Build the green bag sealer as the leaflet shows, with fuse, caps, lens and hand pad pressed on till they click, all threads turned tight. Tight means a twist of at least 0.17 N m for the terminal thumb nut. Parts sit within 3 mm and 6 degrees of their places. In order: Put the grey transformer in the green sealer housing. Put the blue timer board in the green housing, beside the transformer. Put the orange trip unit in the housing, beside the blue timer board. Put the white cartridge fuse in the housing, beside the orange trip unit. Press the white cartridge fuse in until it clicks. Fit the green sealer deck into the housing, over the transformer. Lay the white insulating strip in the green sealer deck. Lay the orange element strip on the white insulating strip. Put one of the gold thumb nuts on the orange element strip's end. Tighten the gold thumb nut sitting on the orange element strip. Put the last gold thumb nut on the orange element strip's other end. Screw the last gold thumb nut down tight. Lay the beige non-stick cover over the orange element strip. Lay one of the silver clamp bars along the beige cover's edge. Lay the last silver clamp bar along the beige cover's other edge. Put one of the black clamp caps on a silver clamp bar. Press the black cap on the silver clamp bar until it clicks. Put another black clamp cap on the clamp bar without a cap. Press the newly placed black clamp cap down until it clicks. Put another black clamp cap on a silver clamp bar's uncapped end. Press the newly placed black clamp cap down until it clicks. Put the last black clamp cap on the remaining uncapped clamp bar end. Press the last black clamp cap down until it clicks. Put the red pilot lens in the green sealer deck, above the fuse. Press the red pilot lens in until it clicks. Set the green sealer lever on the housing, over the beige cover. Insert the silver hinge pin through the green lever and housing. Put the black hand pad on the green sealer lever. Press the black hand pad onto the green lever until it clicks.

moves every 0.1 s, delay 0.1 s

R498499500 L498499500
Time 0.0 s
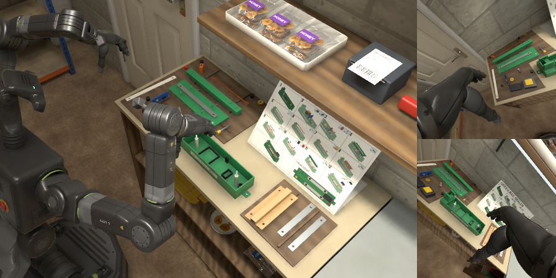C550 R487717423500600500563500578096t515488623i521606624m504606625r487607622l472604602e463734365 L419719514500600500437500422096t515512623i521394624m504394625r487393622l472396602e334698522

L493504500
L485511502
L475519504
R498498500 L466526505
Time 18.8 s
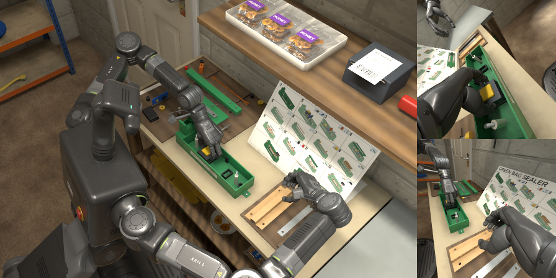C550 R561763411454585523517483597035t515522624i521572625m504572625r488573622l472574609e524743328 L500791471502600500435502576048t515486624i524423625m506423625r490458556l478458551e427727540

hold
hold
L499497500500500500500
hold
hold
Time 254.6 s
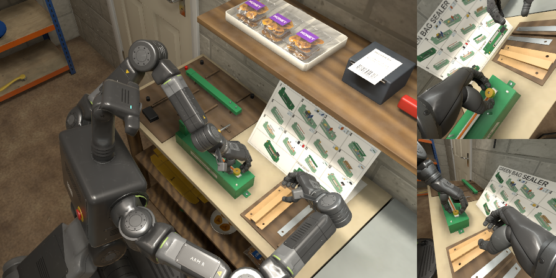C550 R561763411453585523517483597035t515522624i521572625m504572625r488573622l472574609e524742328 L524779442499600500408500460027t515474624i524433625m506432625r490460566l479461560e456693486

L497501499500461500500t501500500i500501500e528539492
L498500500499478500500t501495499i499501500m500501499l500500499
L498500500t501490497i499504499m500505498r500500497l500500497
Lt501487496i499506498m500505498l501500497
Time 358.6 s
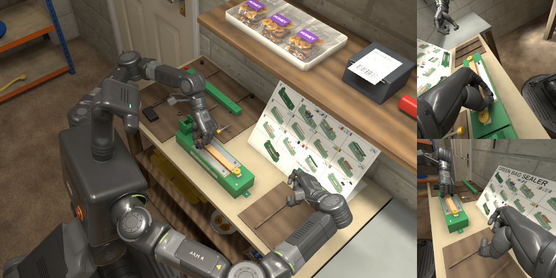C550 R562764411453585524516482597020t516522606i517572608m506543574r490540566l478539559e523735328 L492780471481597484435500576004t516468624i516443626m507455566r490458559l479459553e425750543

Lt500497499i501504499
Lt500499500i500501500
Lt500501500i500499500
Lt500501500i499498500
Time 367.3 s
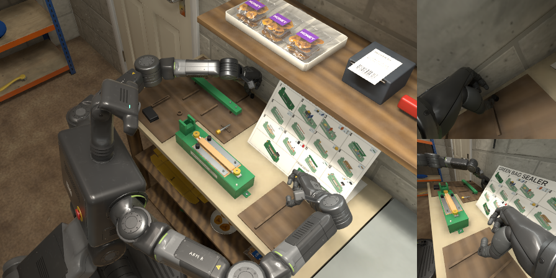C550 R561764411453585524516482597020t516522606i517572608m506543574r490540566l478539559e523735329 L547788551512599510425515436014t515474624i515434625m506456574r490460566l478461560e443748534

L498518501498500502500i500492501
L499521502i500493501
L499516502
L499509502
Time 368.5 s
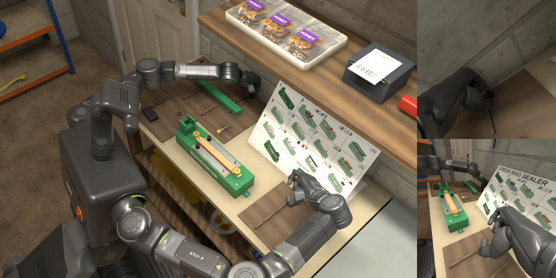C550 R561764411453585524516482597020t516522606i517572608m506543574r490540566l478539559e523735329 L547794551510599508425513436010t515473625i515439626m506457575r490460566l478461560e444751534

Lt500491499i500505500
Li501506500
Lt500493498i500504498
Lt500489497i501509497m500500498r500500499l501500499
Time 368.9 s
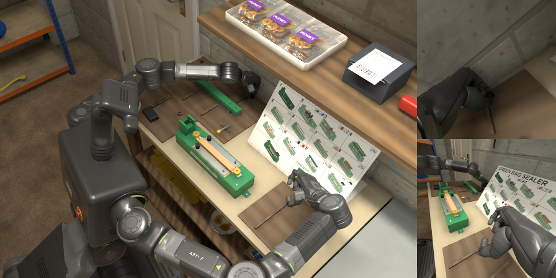C550 R561764411453585524516482597020t516522606i517572608m506543574r490540566l478539559e523735329 L547794551510599508425513436006t515471626i516443627m506457575r490460566l478461560e444751534

Lt501485495i502512495m500500497r500500497l501500497
Lm500500497
Lt501484496i502512496m500500497r500500497
Lm500500497r500500497l501500498
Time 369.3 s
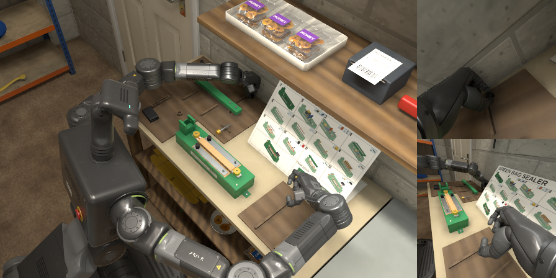C550 R562764411453585524516482597020t516522606i517572608m506543574r490540566l478539559e523735329 L547794551510599508425513436004t515470625i517446626m506457572r490460563l479460557e444751534

Lm500500497l501500498
Lm500500497r500500497l500500498
Lm500500497r500500497l500500498
L499499501500500500500
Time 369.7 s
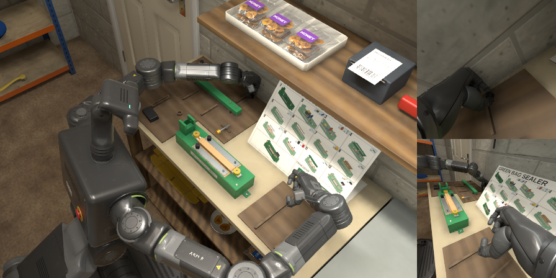C550 R561764411453585524516482597020t516522606i517572608m506543574r490540566l478539559e523735328 L547794551510599508425513436004t515470625i516445626m506457568r491460560l479460555e444751534

Lm500500497r500499498l500499498
hold
hold
Lt502485496m500499498r499499499l500499499
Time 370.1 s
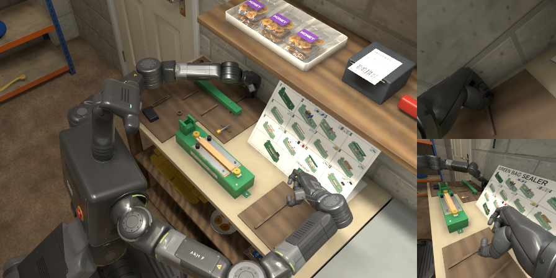C550 R562764411453585524516482597020t516522606i517572608m506543574r490540566l478539559e523735328 L547794551510599508425513435003t514469625i516445626m507457565r491459558l479459552e444751534

Lt502487497i502511496m500499499
Lt501495499i501505499
Lt500501500i500499500m500501501r501501501l500501501
hold
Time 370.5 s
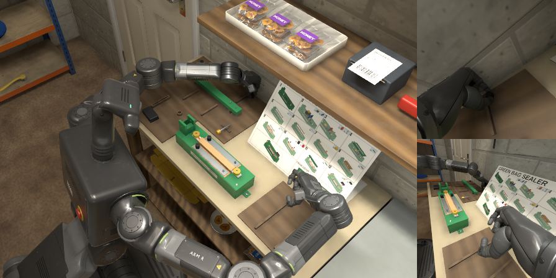C550 R562764411453585524516482597020t516522606i517572608m506543574r490540566l478539559e523735328 L547794551510599508425513436005t514469625i516444627m507456564r490459557l478459552e443751534

Lt500502500i500499500
Lt500502500i499498500
Lt500505499i499495499m500500501
Lt501507499i499490498m500500505r499500503l500500502
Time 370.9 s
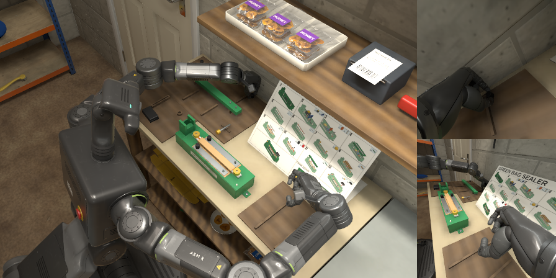C550 R562764411453585524516482597020t516522606i517572608m506543574r490540566l478539559e523735328 L547794551510599508425513436007t514471625i516442627m507457565r491460558l478460553e443751534

Li499492499m500500504r499501504
Lt501502500l501501505
L499500500m500500502r500499504
L498502499m500500502r500499504l501501504
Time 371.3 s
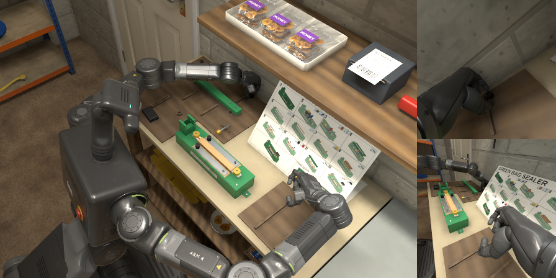C550 R562764411453585524516482597020t516522606i517572608m506543574r490540566l478539559e523735328 L547794551510599508425513436016t515477624i515435625m507457569r490461562l479460556e443751534

L497504496t501499500m500500502l500500502
L497505496m500500502r500500502
Lm500500502
Lt502502501i500501500m499500502
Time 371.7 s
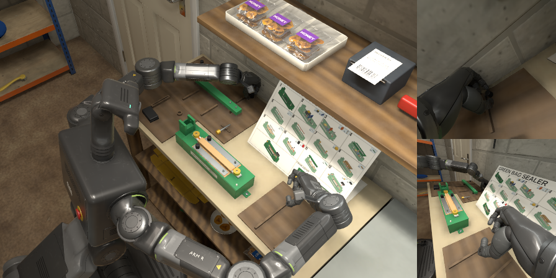C550 R561764411453585524516482597020t516522606i517572608m506543574r490540566l478539559e523735328 L546795550511599508425513436013t514473623i515433625m507457571r490460565l479461559e443751534

Lt501499501i500504500m499500503
Lt501498501i500505500
Lt502497501i501505500
Lt502496500i501505500
Lt502495500i501505500
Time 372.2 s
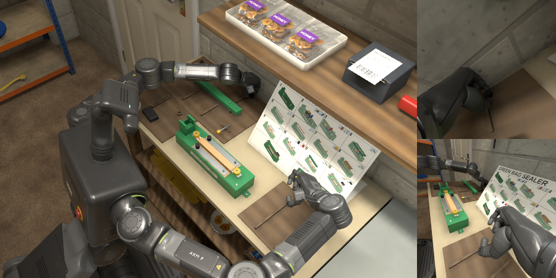C550 R561764411453585524516482597020t516522606i517572608m506543574r490540566l478539559e523735328 L546794550510599508425513436009t513472624i515438625m506457574r490460566l479461559e443751534

Lt502495500i500505500
L499505501501500500500t502494500i500505500
Lt502493500i500505500
Lt502495499i500503499
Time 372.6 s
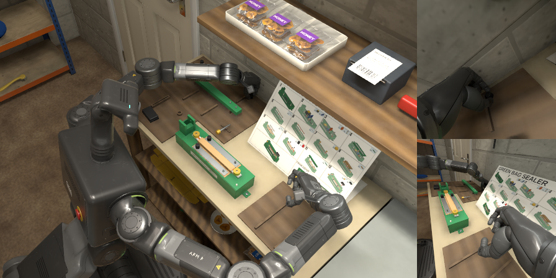C550 R561764411453585524516482597020t516522606i517572608m506543574r490540566l478539559e523735328 L546794550510599508425513436006t513471625i516443626m506457574r490460566l479461559e443751534

Lt503490497i501507497m500500498r500500499l500500499
Lt503486495i502511495m501500497r500500497l501500497
Li502510496
Lt503486496m500500497r500500497
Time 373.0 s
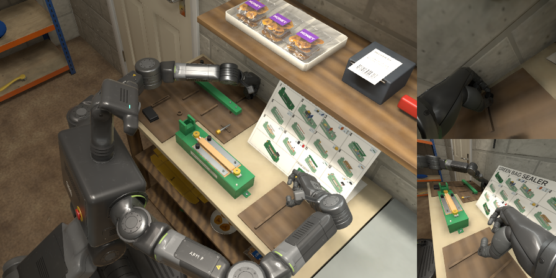C550 R562764411453585524516482597020t516522606i517572608m506543574r490540566l478539559e523735328 L546794550510599508424513436004t513470625i516445625m506457573r490460565l479461558e443751534

Lm500500497r500500497l500500498
Lm500500497l500500498
Lm500500497r500500497l500500498
Lm500500497r500500497l500499498
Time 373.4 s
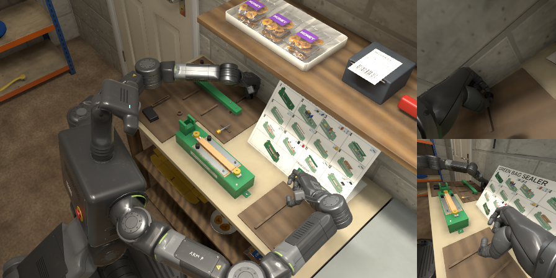C550 R561764411453585524516482597020t516522606i517572608m506543574r490540566l478539559e523735328 L546795550510599508424513436004t513470624i517445625m507457569r490460561l479461555e443751534

L499504501
L499498501m500500497r500499498l500499498
L499490500
L497481490500504500500
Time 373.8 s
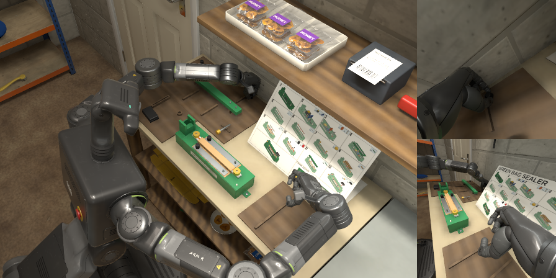C550 R562764411453585524517482597020t516522606i517572608m506543574r490540566l478539559e523735328 L546794550510599508424513436003t513469624i517445625m507457565r490459558l479459552e443751534

L493475477500510500500t503486497m500499498r499499499l500499499
L489472462500516500500
L487470452500521500500e487488508
L486470445500523500500i501511496m500499499r500499499e489487507
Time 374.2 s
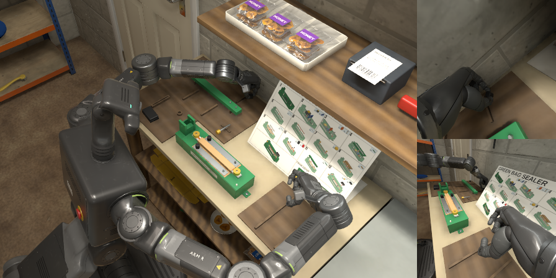C550 R562764411453585524517482597020t516522606i517572608m506543574r490540566l478539559e523735328 L544786541511599507417513445003t514468624i517444625m507456563r490459557l478459551e440748536

L486471442500525500500e491489505
L485477439499525500500e496493502
L485480438499525500500e499494500
L484488436499525500500e503498498
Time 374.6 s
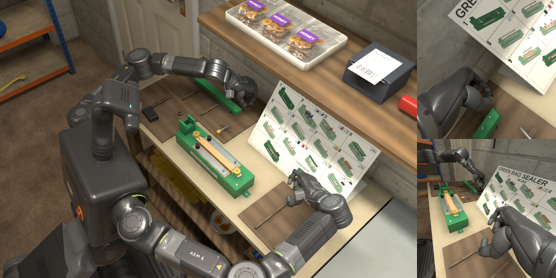C550 R562764411453585524516482597020t516522606i517572608m506543574r490540566l478539559e523735328 L538774515513599503403513480004t514468625i516444625m507455563r490458556l478458551e436743539

L484494435500525500500e506501497
L485498435499525500500e510502495
L485499435499525501500
L485498436499525500500
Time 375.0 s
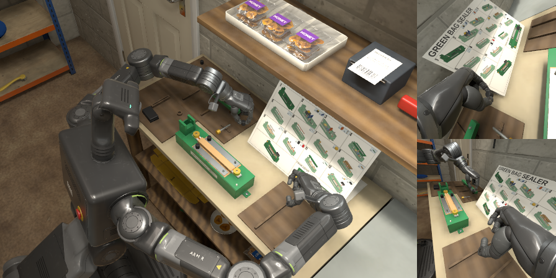C550 R562764411453585524516482597020t516522606i517572608m506543574r490540566l478539559e523735328 L533772492513599499401513510004t514468625i516444625m507455563r490458556l478458551e438743538

L484499436500524500500t501487496r500499500
L485500442500522500500
L487500449499519500500
L490501461499515500500
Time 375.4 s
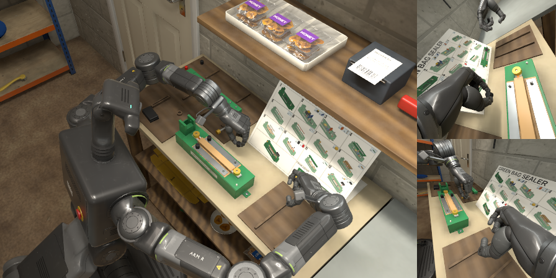C550 R562764411453585524516482597020t516522606i517572608m506543574r490540566l478539559e523735328 L527772464512599495411513545004t513468624i516444625m507455563r490457556l478458551e445744533

L492503472499511500500e511501491
L495507485500506500500
L497510494
L498509499
